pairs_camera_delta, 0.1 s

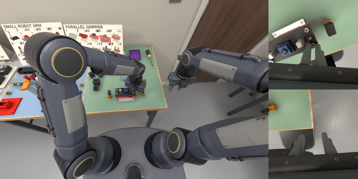R 222 -3 589, 0 53 85, 100 -6 4, 40. L 7 21 683, 0 53 85, 91 35 -22, 9. Base. Head -4 58. Camera 671, 0 -53 -85

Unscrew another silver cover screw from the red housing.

R: position x=+0 y=+0 z=+0 | L: position x=+3 y=+0 z=+0 rotation rx=+0.4 ry=-15.5 rz=-24.8 grip=-3 | base forward=+0 left=+0 turn_left=+0.0
